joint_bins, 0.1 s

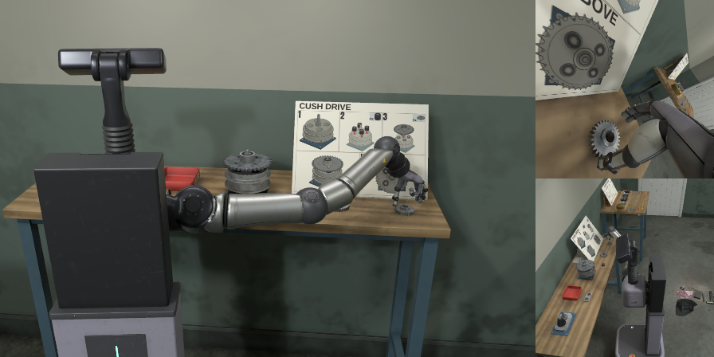R joints 141 94 68 49 -127 -75 24, 290 -756 858, 0 0 -100, 30 -95 0, 67, tips 13 -1 105, 20 79 106, 6 79 105, -9 34 55. Torso joints 577. Base. Camera -1062 -283 1515, 92 -4 -39, -4 -100 1

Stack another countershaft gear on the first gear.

127 130 127 131 128 128 130 214 128 128 128 128 128 128 128 128 128 128 128 128 128 128 128 128
